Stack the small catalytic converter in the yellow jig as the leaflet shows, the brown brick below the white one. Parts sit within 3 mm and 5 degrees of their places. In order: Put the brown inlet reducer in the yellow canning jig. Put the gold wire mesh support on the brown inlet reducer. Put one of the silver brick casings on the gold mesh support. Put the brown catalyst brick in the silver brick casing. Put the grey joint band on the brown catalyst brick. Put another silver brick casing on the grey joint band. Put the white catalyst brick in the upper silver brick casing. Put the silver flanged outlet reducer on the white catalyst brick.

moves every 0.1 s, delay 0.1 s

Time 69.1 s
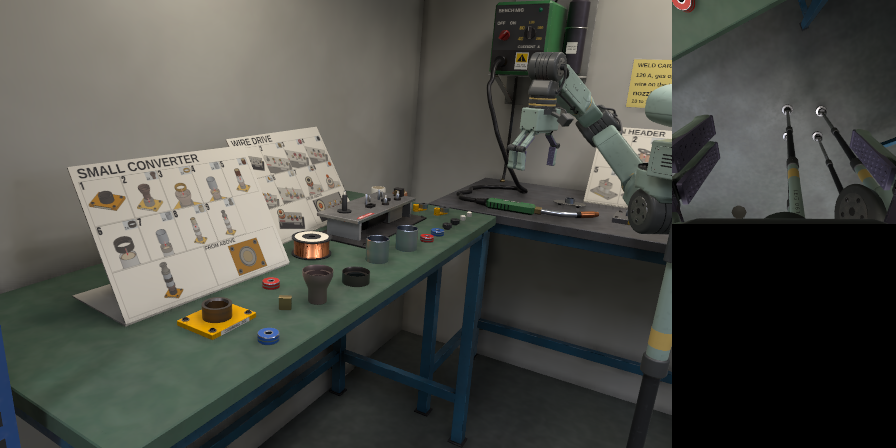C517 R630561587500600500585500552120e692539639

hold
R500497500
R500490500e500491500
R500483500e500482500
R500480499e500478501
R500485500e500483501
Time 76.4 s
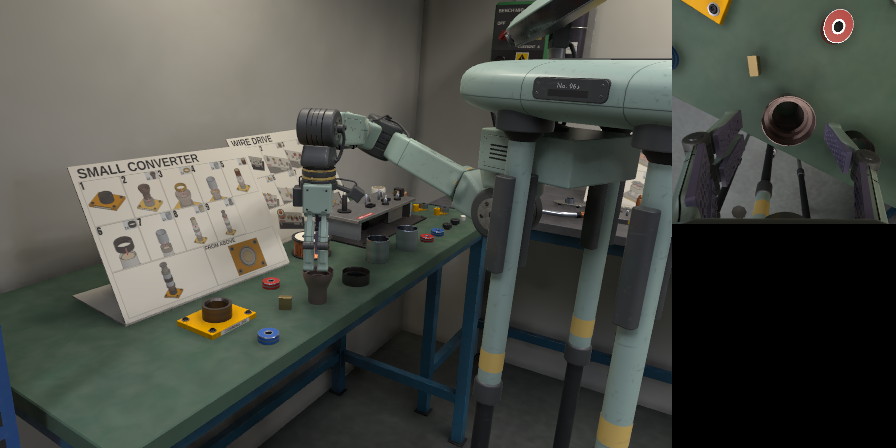C517 R496591494500600500505500600080e530543577

R500505502
R500513504
R500519504
R500519502
R500513501499500500500
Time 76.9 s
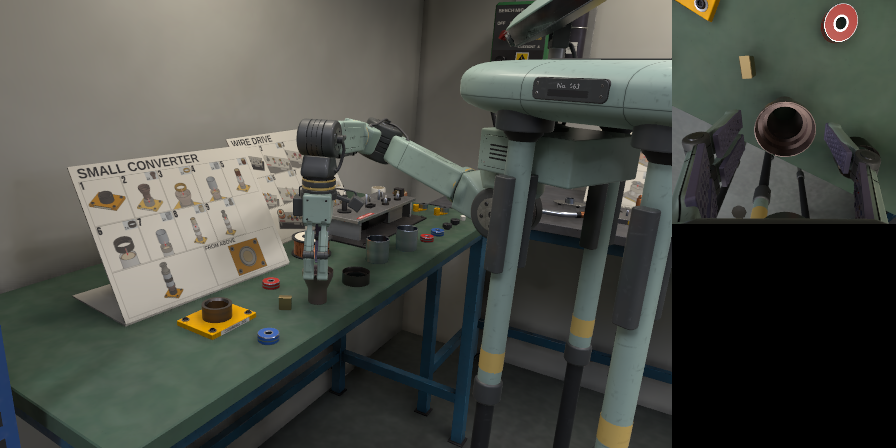C517 R496598496500600500505500600080e530547578

R500506501
hold
hold
R500500499500500500471
hold
hold
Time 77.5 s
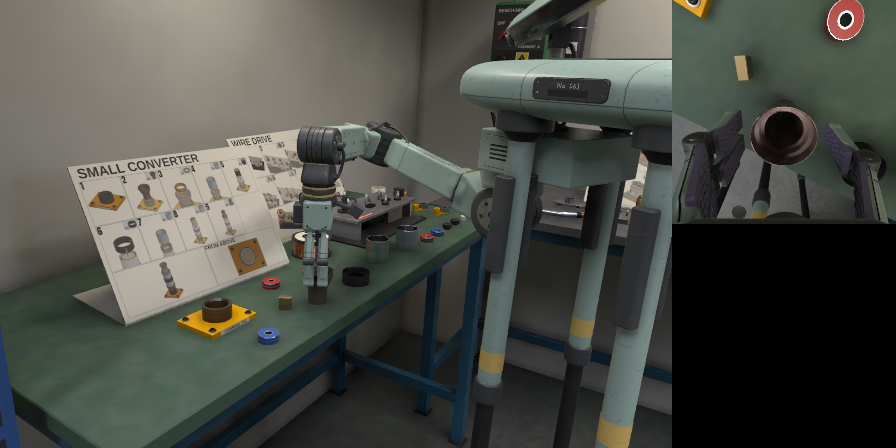C517 R496599496500600500505500600077e530548579

hold
hold
hold
hold
hold
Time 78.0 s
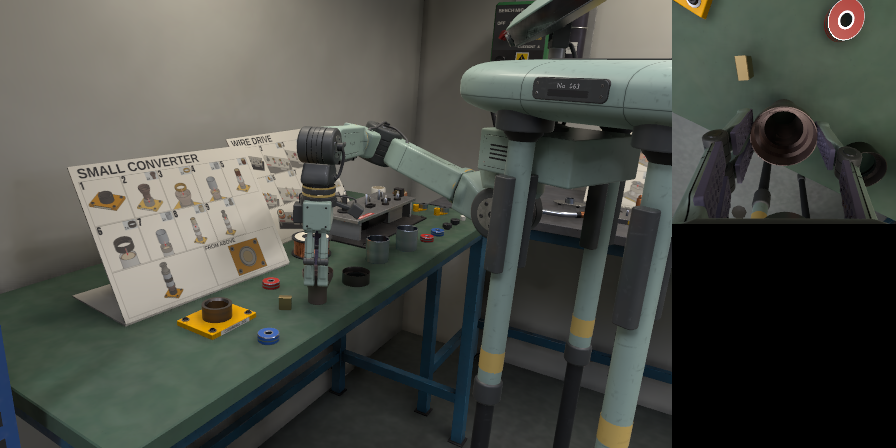C517 R496599496500600500505500600059e530548579

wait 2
R500488500
R499474500
R494462497
R488458492
R475466483
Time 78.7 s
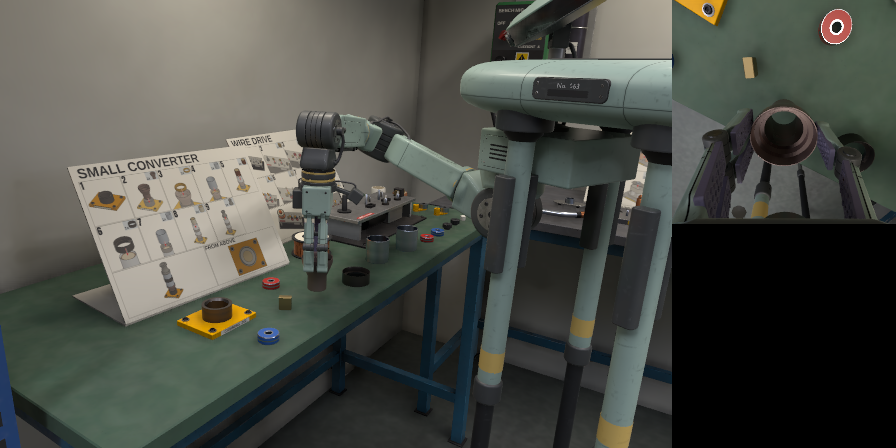C517 R494587495500600500505501600059e530542576

R464479476
R458493473
R456500472
R456504472
R456506473
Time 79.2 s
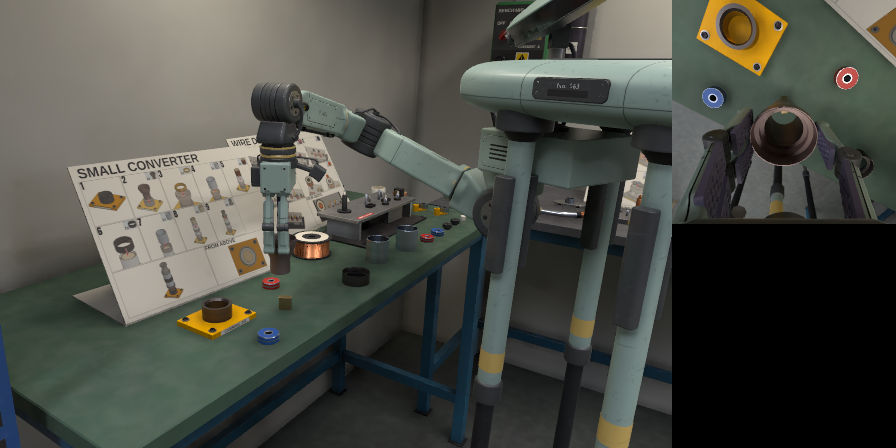C517 R474580483501600500505500600059e517540556

R456507473
R459508474
R468509479
R478509486
R489505494
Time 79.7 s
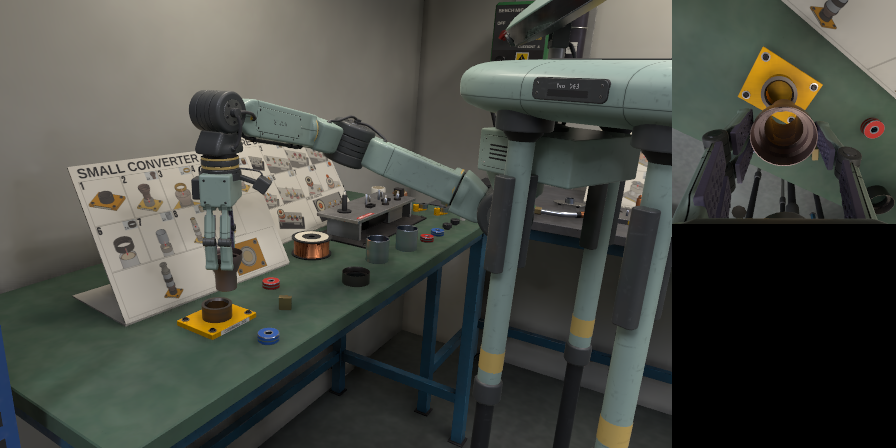C517 R453584471501600500505500600059e509543538

R496502498
hold
hold
R499505502500500502500
R498510503500500504500
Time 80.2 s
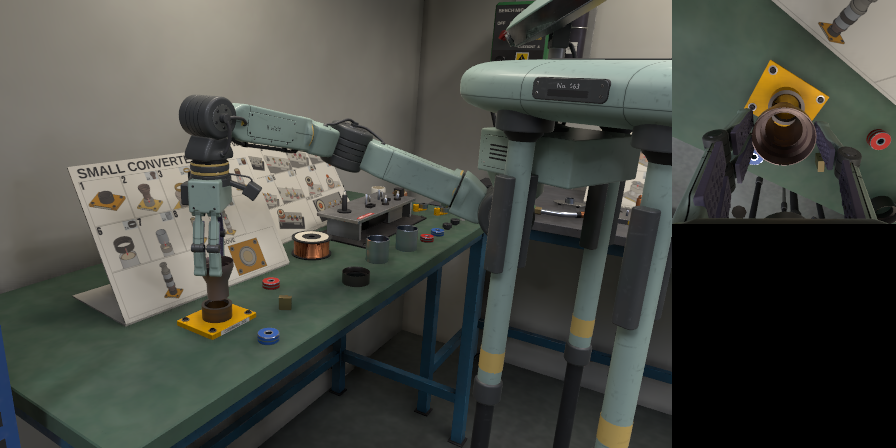C517 R451585470500600500505500600059e509544538

R498513502
R499515500
R500517500
R500517501
R500510501
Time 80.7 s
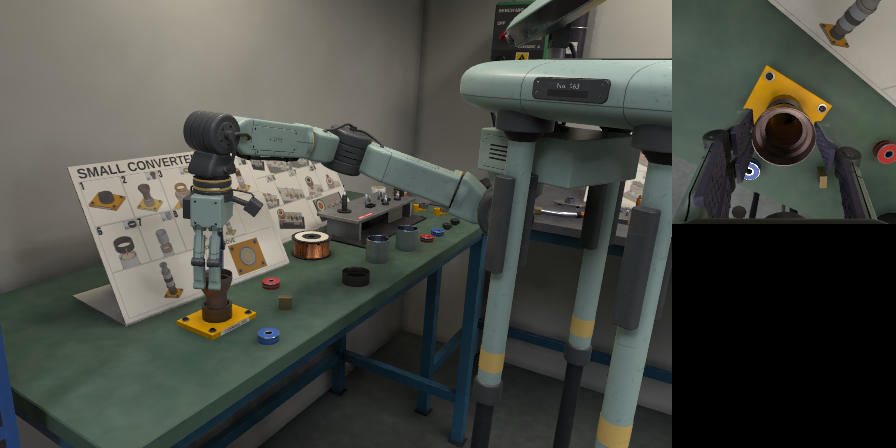C517 R450594471496600500505500600059e509548541

R500503500
hold
hold
R500500500500500500514
hold
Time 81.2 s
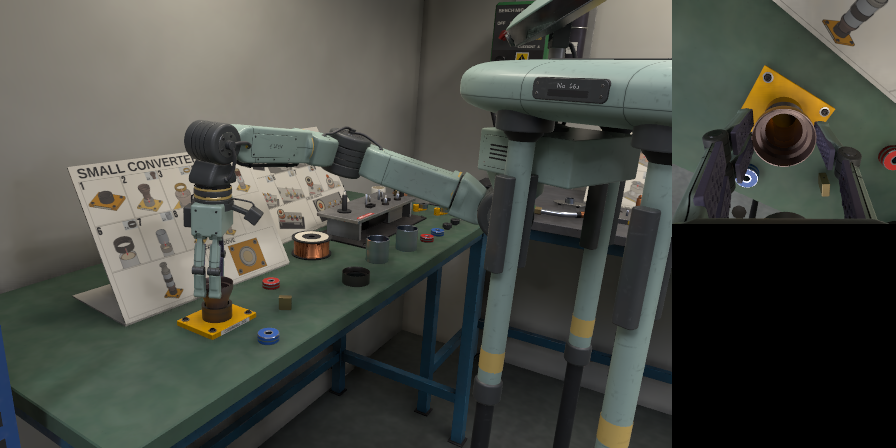C517 R450595471496600500505500600059e509548541

hold
hold
hold
hold
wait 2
R500487500
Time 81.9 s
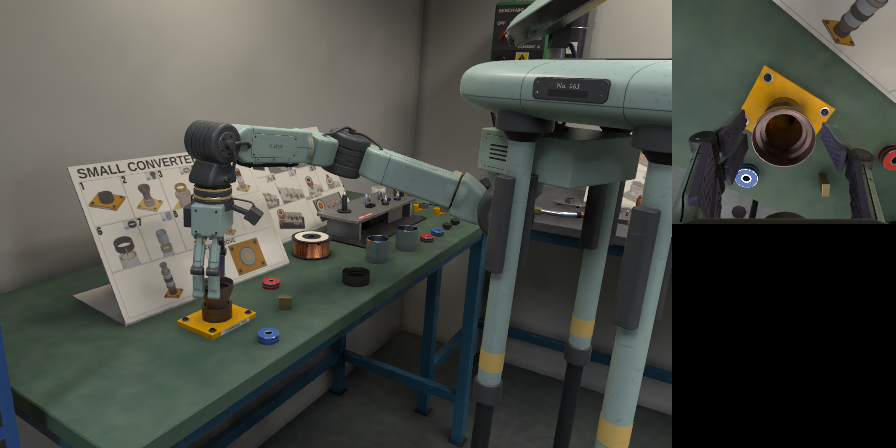C517 R450595471496600500505500600073e509548541

R500474500
R501469499
R501474500
R500486500
R500495500
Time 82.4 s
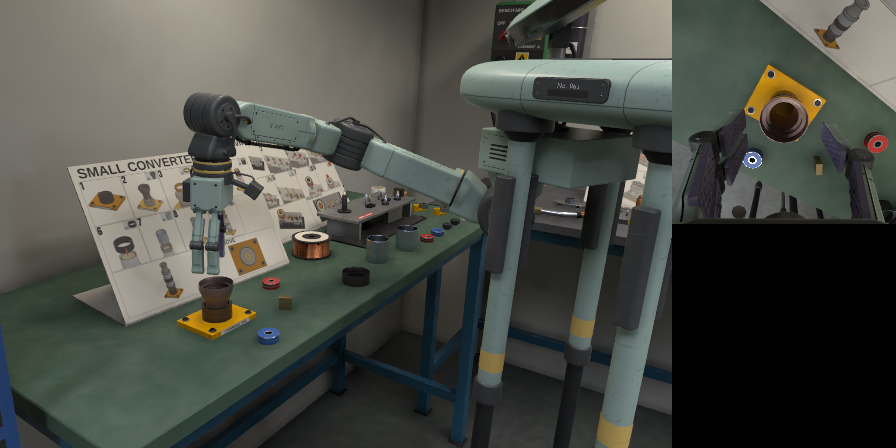C517 R451583471496600500505500600073e510542538

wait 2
B500501500
B501505500
B503512500
B505519500
B506524500
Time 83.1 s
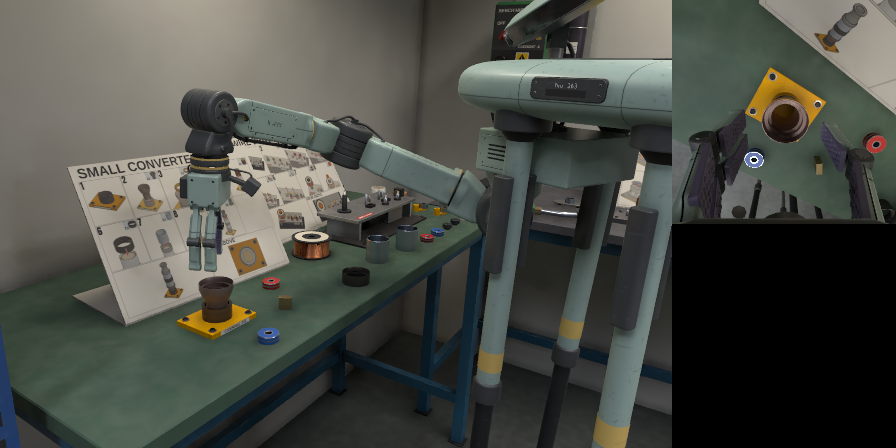C517 R448583470496600500505500600073e506542537

B507528499
B508533499
B509537499
B509540500
B510541500
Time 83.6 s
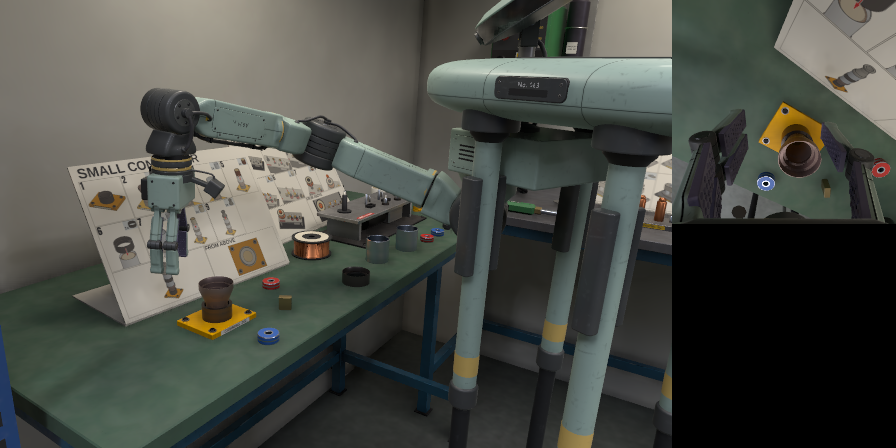C517 R431583465496600500506500600073e488542531

B510541499
B510542499
B510541499
B509538500
B508534500
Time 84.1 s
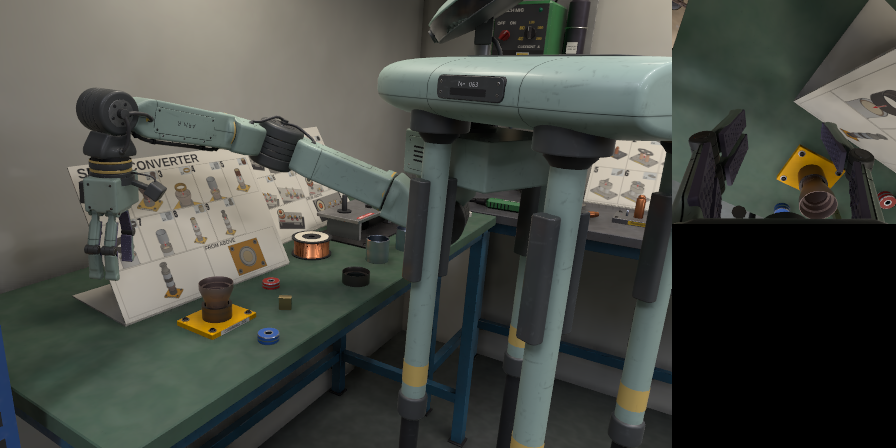C517 R409583458496600500506500600073e467542524

B508531500
B507527499
B505521499
B503515500
B502509500
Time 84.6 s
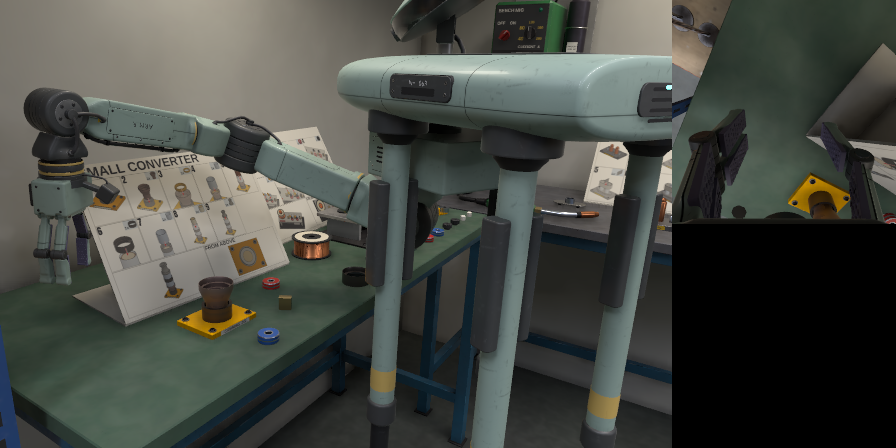C517 R395583454497600500506500600073e454542520

hold
hold
hold
hold
hold
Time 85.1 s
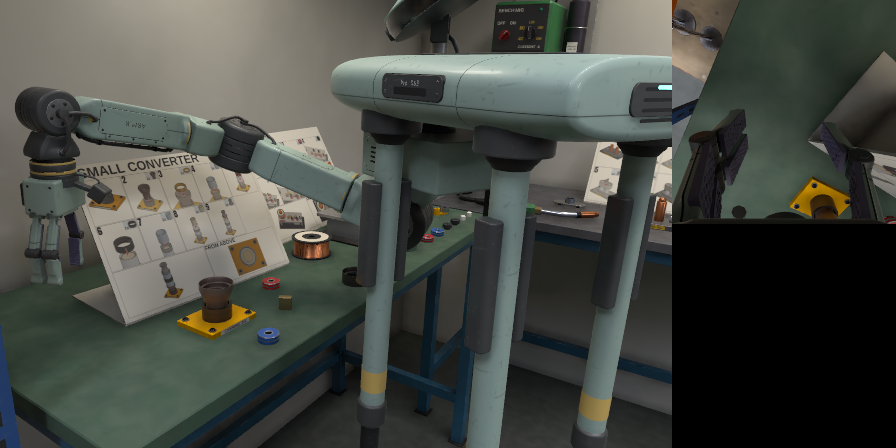C517 R394583453496600500506500600073e453542520

hold
hold
R501487503501501501491
R503472507502503502500
R508461517503507504500
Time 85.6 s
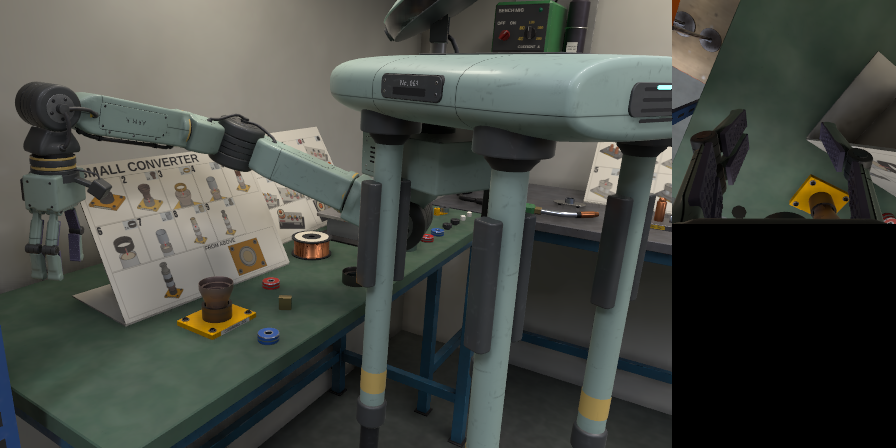C517 R394577455495600502508499600066e454539520

R511458527505510506500
R512459536506511509500
R512463539506512510500
R509465542505512510500
R506467544505511510500e520485527
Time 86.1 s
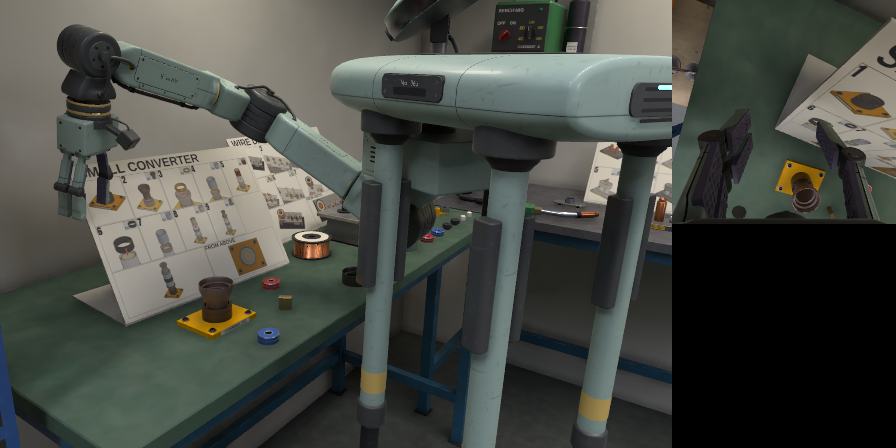C517 R401556473481597514529492595064e466525532

R502468547504510510500e517493528
R499470547502510509500e518494526
R494471547501510508500
R490472548499509507500
R485478549498508505500
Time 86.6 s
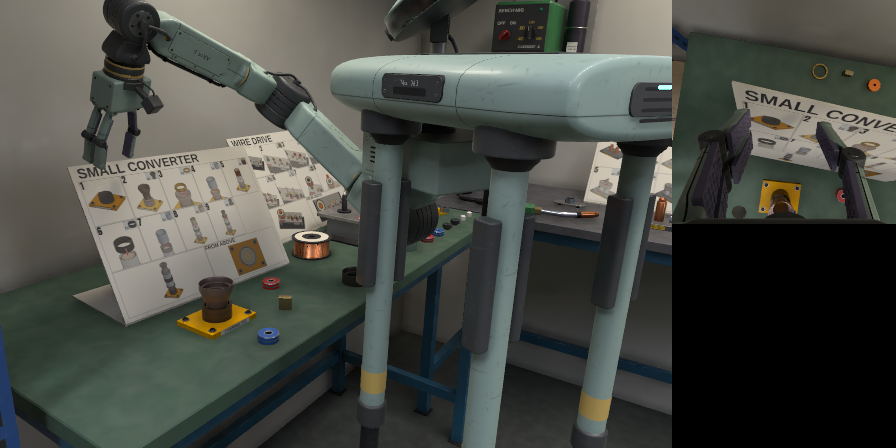C517 R401540498468592522547495588064e477521545

R481486549498507503500
R478500547498506501500
R477514544498504498500
R478527539496502493500
R479537534493502489500
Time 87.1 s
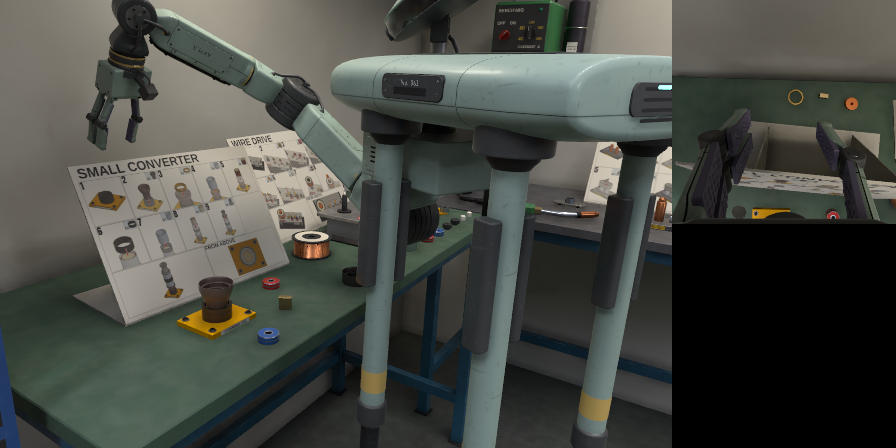C517 R391542523472594519555499584064e478525551

R485541526491501487500
R490540519489501487500
R492542516489501487500
R491544514491500488500
R489543511496499491500
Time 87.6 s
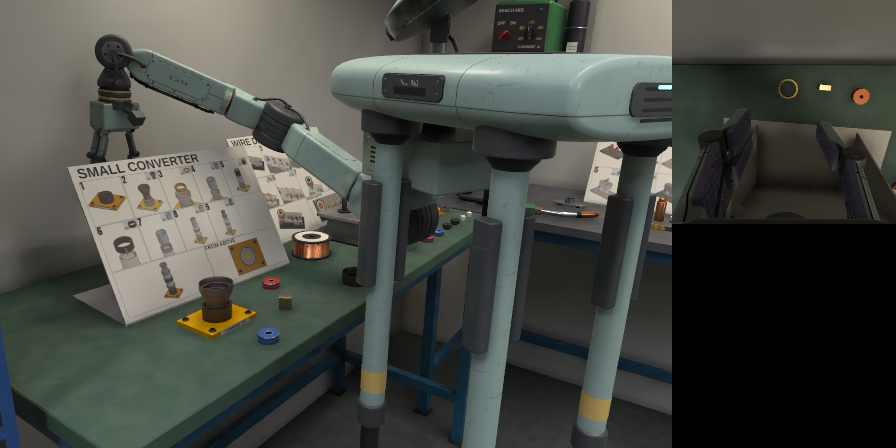C517 R385565535496600500556503583064e469539551

R489538508500499495500
R493532504
R497525503
R499515501501500501500
R499504500
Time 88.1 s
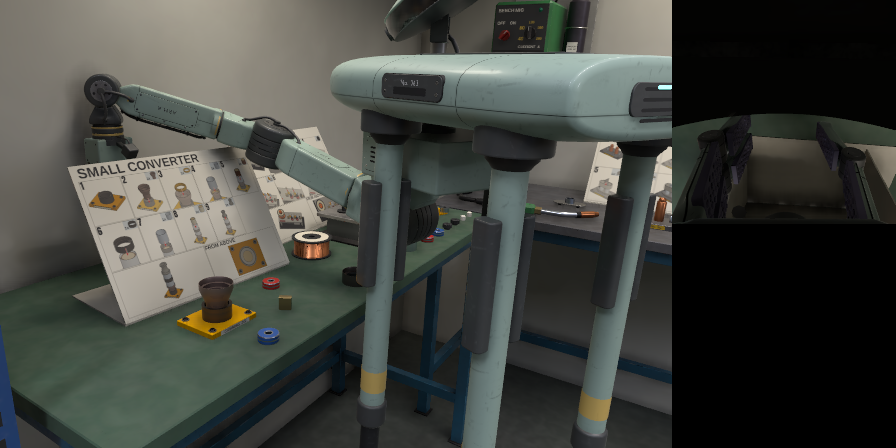C517 R382581537500600500555500583064e467546552

hold
hold
hold
Re503488498
Re506479497
Re507477496
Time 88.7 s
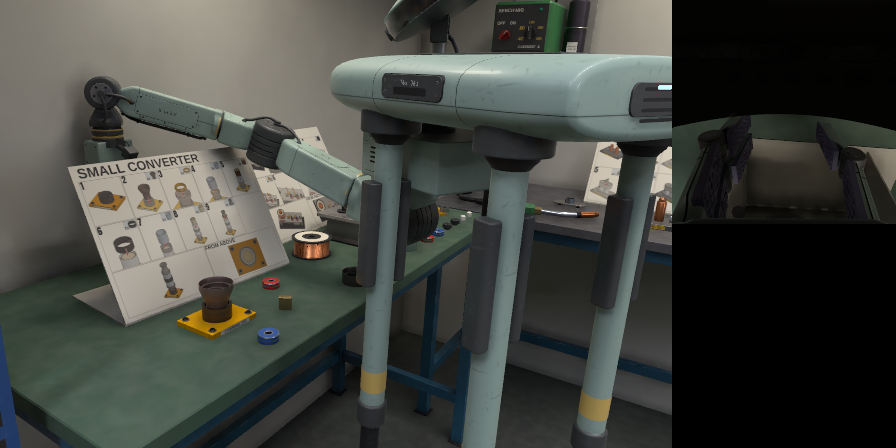C517 R382581537500600500555500583064e468542551

Re506478494
Re506478492
Re505479491
Re505480490
Re504482489
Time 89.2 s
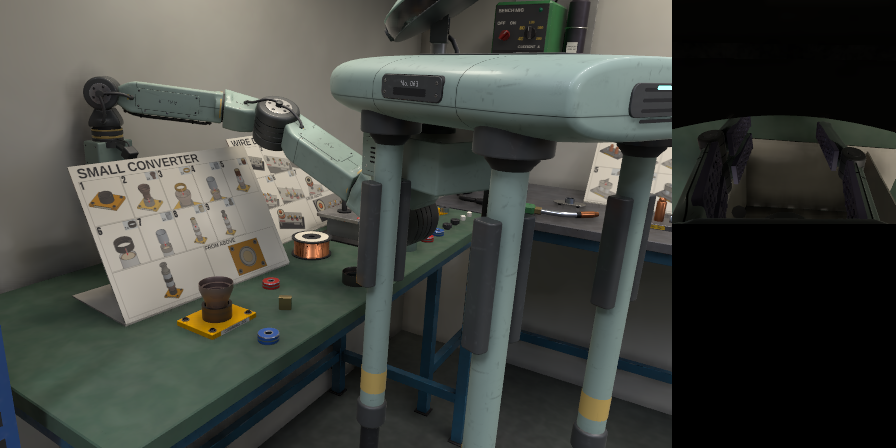C517 R382580537500600500555500583064e471531547

Re503485490
hold
hold
hold
hold
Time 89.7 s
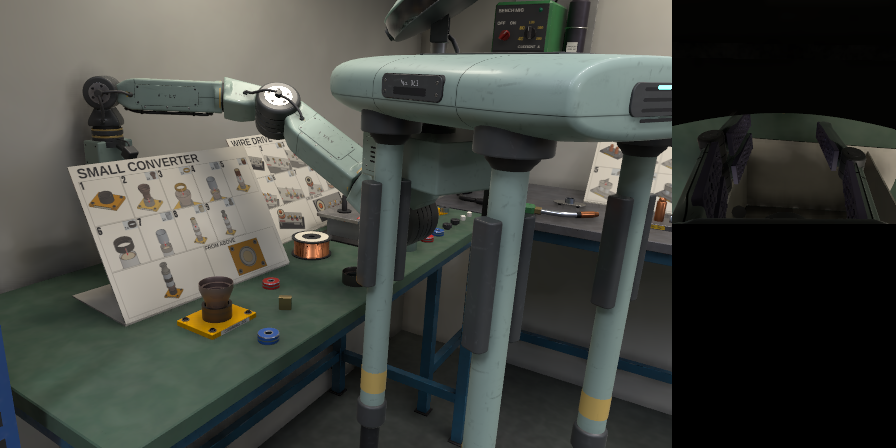C517 R382580537500600500555500583064e472527544

R501509500
R501518500e499510510
R501523500e498516514
R500523500e498517514
R501523500e498517513
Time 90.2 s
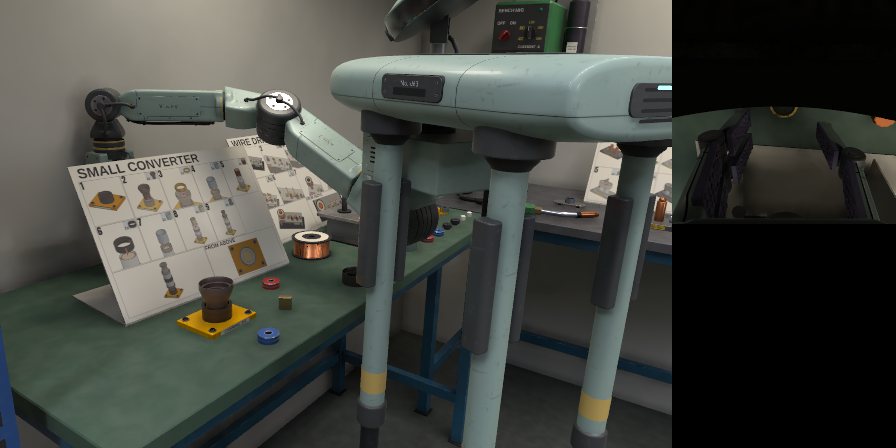C517 R382589537500600500555500583064e472532549

R501522499e498517512
R501520500e498517511
R500517499e498517509
R500510500
hold
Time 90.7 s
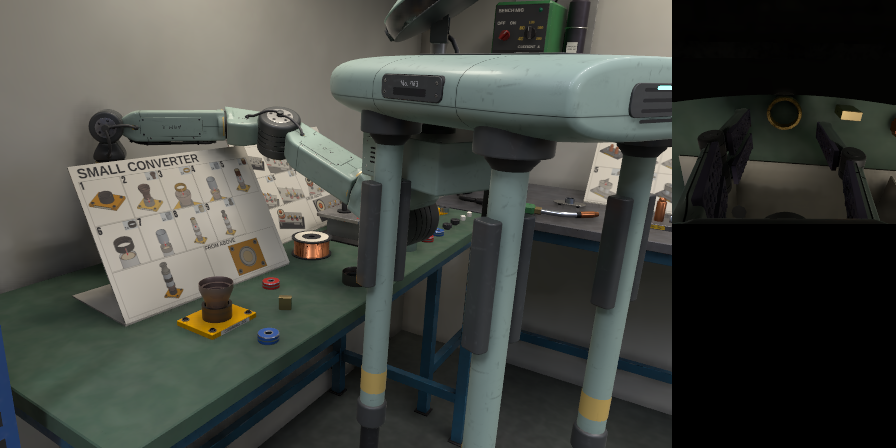C517 R382599537500600500555500583064e471541554

R500500500
hold
hold
Re501491496
Re502483492
Re502481489
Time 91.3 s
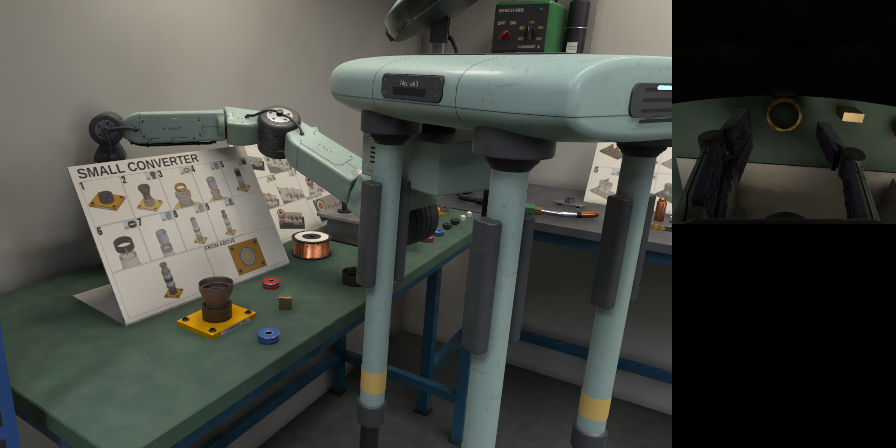C517 R382599537500600500555500583064e471537553

Re502481487
Re502482487
Re501484487
hold
hold
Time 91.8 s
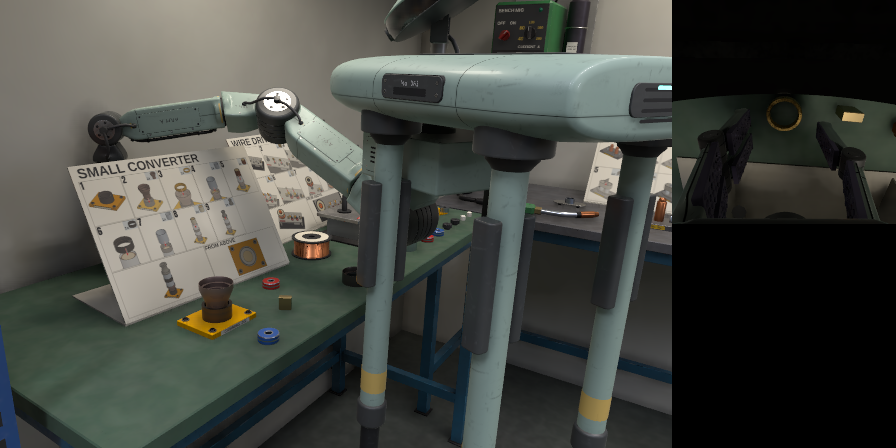C517 R382599537500600500555500583064e472529547

hold
R501507500
R501514500e499509508
R501517500e498514511
R500514500e498511508
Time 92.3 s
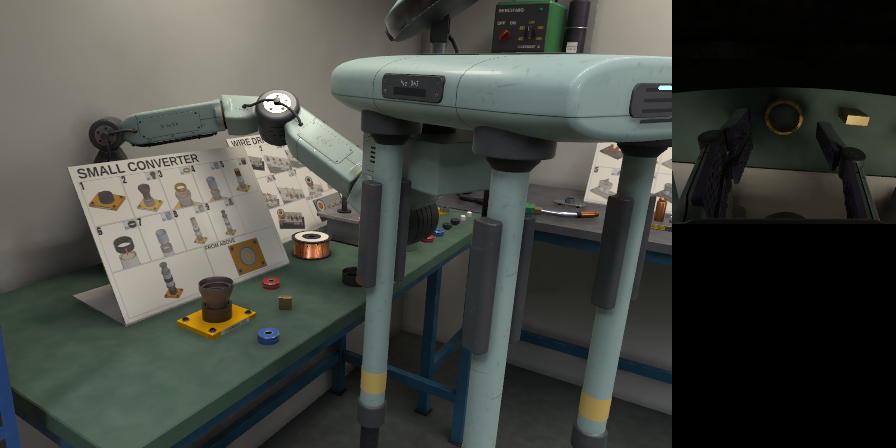C517 R382603537500600500555500583064e472532549

R500508500e499506504
hold
hold
hold
Re500496497
Re500491493
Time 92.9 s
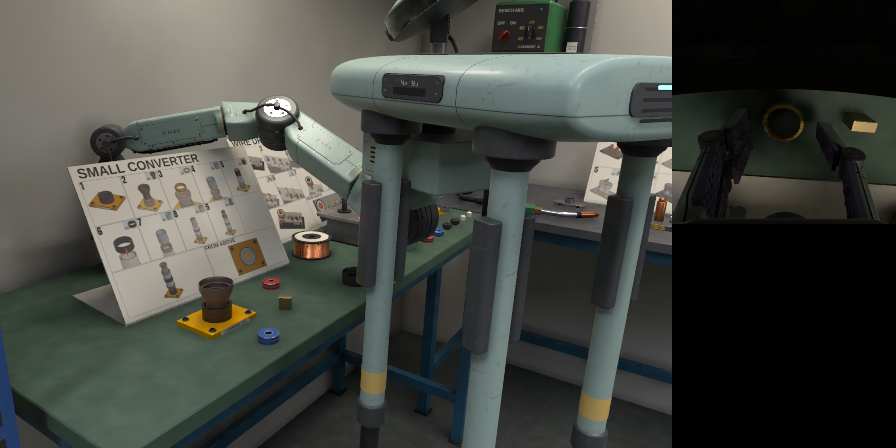C517 R383606537500600500555500583064e472533550

Re500488489
Re500488488
hold
hold
hold
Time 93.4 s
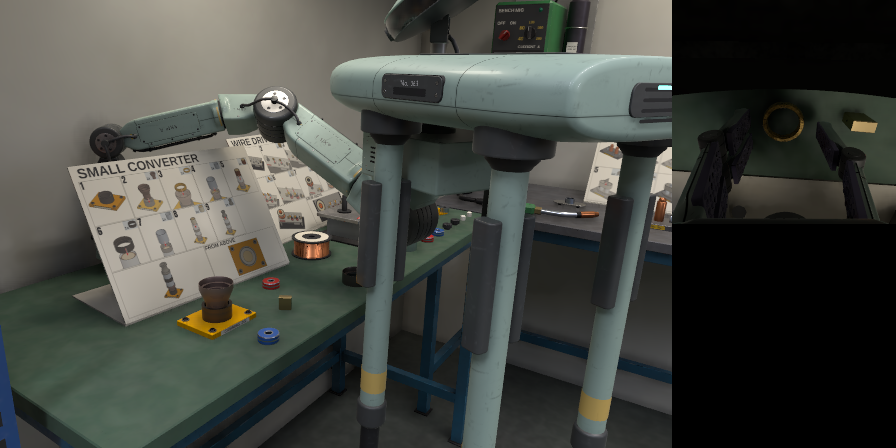C517 R382605537500600500555500583064e471529546

R500507499
R501512499e498509507
R501510500
hold
hold
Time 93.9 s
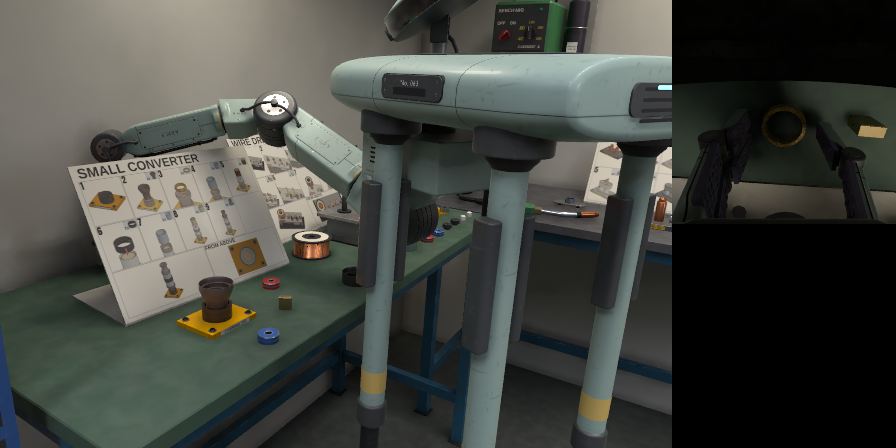C517 R383609537500600500555500583064e471531548

hold
Re499497496
hold
Re499496495
hold
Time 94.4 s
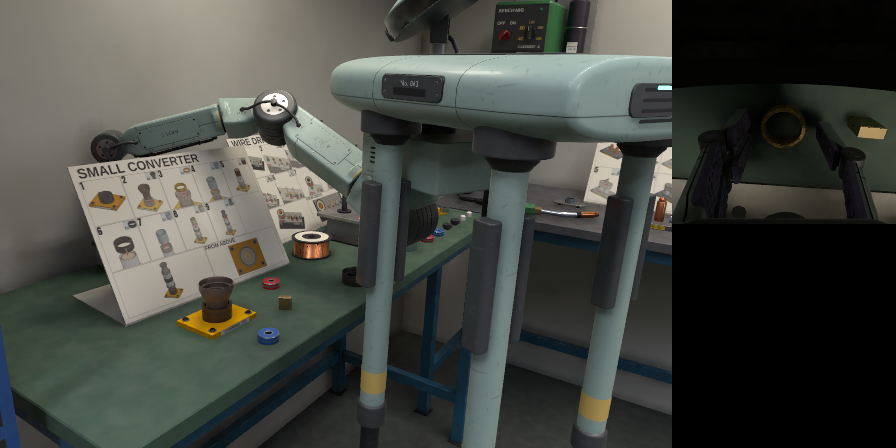C517 R383609537500600500555500583064e471530546

hold
hold
R500503500
R500506500500500500471e498506504
R500505500
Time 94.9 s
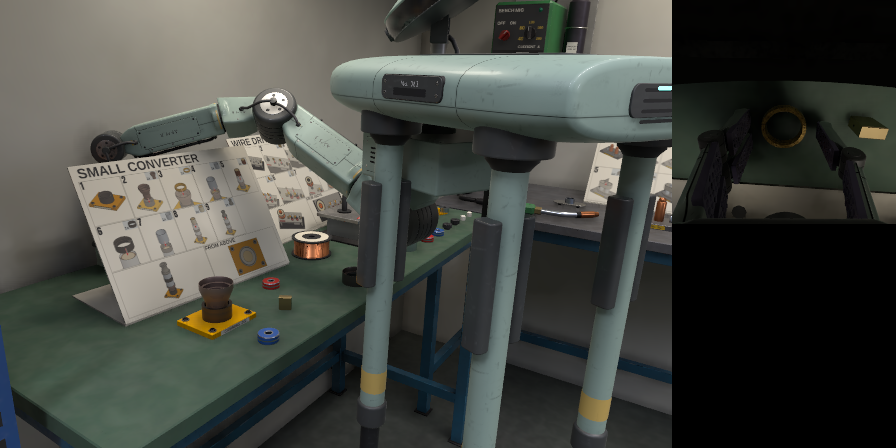C517 R383610537500600500555500583064e471531547

hold
hold
hold
hold
hold
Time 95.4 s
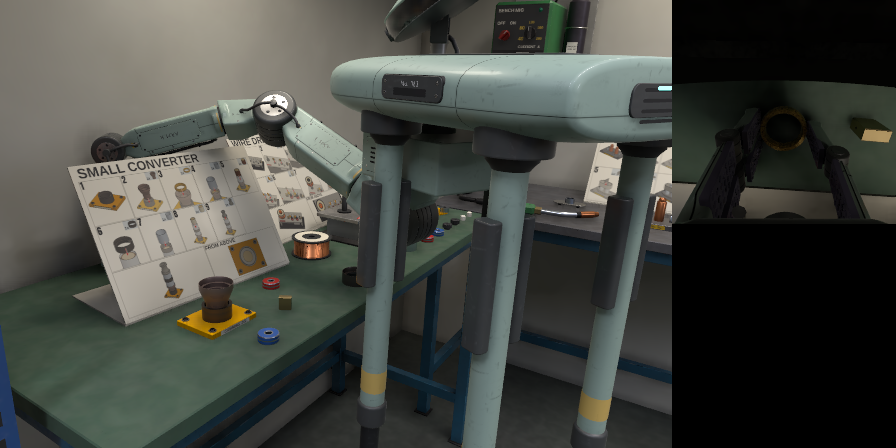C517 R383610537500600500555500583045e471531547

hold
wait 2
R500486500e501501504
R500471499e503502507
R500458500e503502507
R500450500e501502504
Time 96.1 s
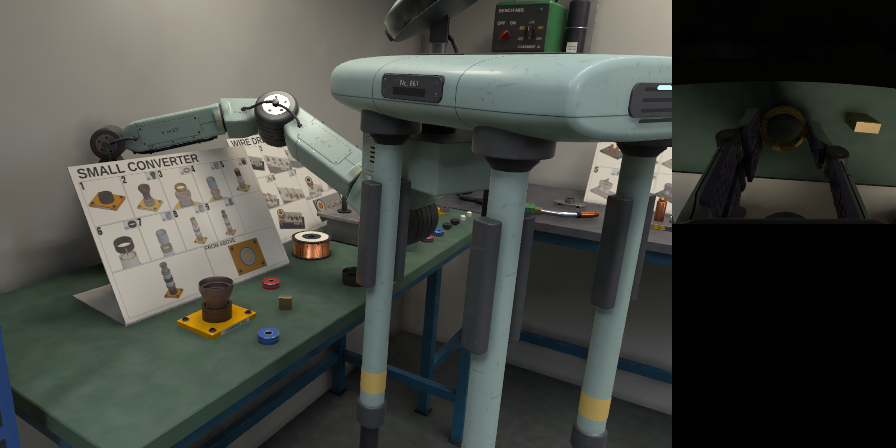C517 R383602536500600500555500583045e472532549

R500446501500500499500e498503500
R501450501e495505497
R501456500e495502494
R503461499500501500500e499494493
R509460495501501502500e507487498
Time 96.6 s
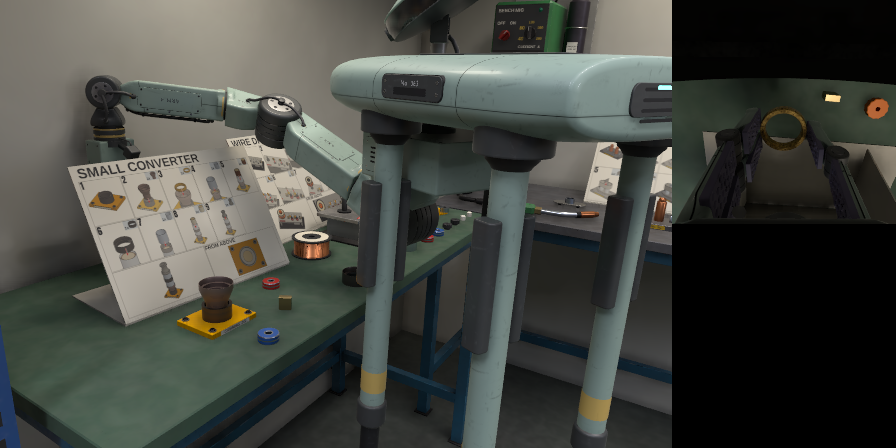C517 R383576537500600499555500583045e471531548

R514457493503501505500e513484504
R512457493507500509500e516484507
R507459494510499512500e515487507
R505461494511499514500e514489507
R507462492511499514500e512492507
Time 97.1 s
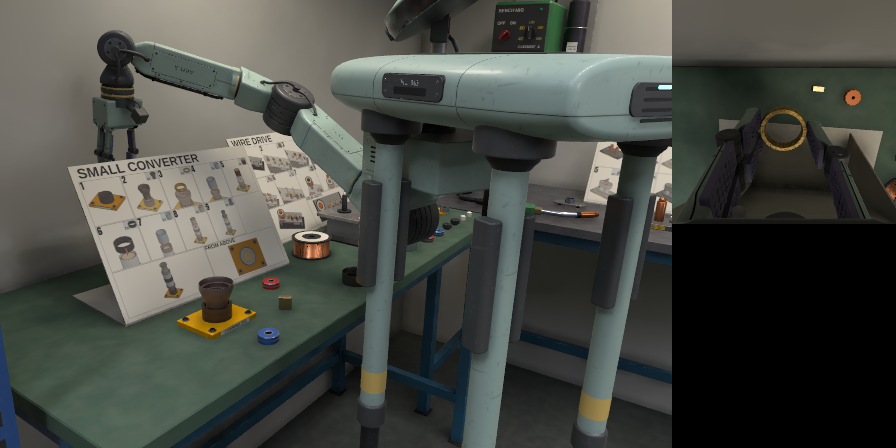C517 R388554533485598511556499583045e479524551

R514462487511499513500e511496508
R523463482510499512500e509498509
R532472475506499509500e512496509
R538484471503499505500e514492507
R541497468501498501500e513493506
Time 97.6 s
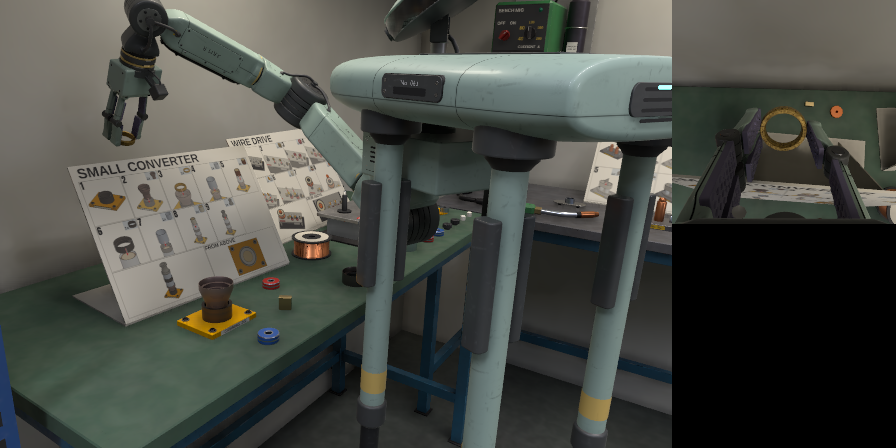C517 R399536523464589527555496584045e486521555

R543507466500497499500e510497506
R542517467499497497500
R538523468499496495500
R537528468499495493500
R537531467498495492500
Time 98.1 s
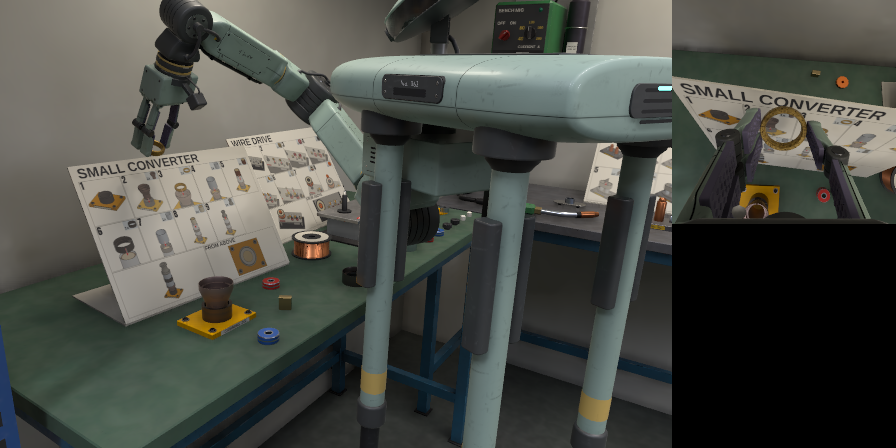C517 R420542505464590526549495587045e490521558

R535532468497495490500
R533533468496494488500
R533535467495493486500
R532536467494493485500
R531538468493493485500
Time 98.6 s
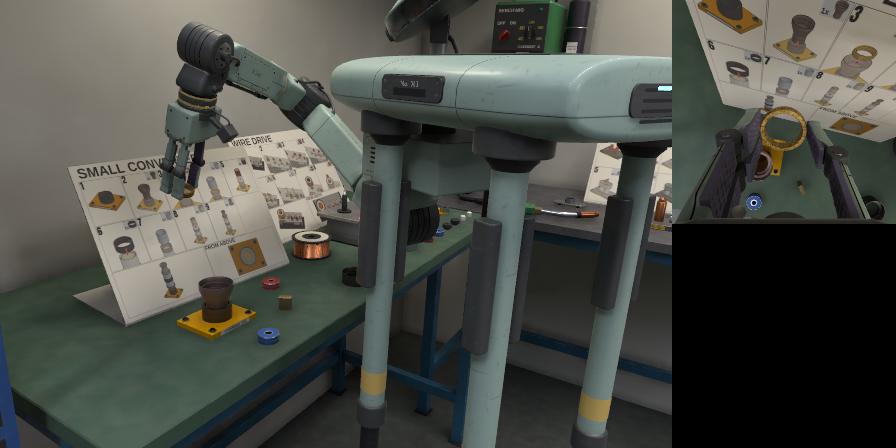C517 R437559487478596517539493592045e483526556

R529540469492492485500
R526542473492492487500
R522543477493493489500
R515538485495495493500
R507529493497497496500
